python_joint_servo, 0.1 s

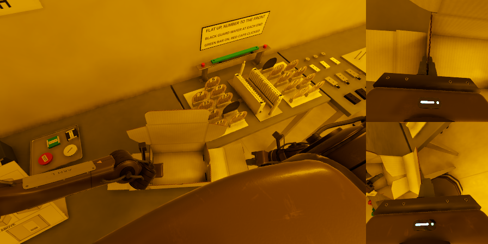R joints 3 96 -87 109 21 11 -59, 230 -383 85, 44 40 -80, -35 -75 -57, 0. L joints 63 15 -113 93 -39 -46 -51, 399 -40 63, 39 -17 -91, -42 -91 -1, 2. Torso joints 889. Base. Camera 116 -37 787, 49 -26 -83, -47 -88 0
right.servo_j([0.050, 1.671, -1.511, 1.901, 0.368, 0.196, -1.037])
right.gripper.move(0.000)
left.servo_j([1.100, 0.258, -1.978, 1.627, -0.683, -0.806, -0.896])
left.gripper.move(0.002)
torso.move(0.889)
base.move(0.000, 0.000, 0.000)

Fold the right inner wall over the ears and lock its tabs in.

right.servo_j([0.163, 1.775, -1.515, 2.128, 0.225, -0.045, -1.072])
right.gripper.move(0.040)
left.servo_j([1.077, 0.238, -2.016, 1.573, -0.602, -0.783, -0.933])
left.gripper.move(0.000)
